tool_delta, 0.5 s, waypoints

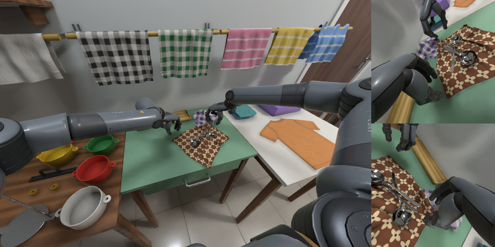R 161 462 574, -4 100 1, -79 -4 61, 39, tips 17 19 124, 26 75 125, 6 75 125, -13 40 67. L -65 463 494, 4 100 5, -68 6 -73, 31, tips 17 -23 124, 26 -70 125, 6 -70 125, -13 -40 66. Base. Head -17 40. Camera 1319, 0 64 77, 100 0 0

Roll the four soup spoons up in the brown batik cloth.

R469499506497502445493t500504500i500496500m500497500r500500500 L500500500500500500499t500500500i500499500m500499500r500500500 B500500500
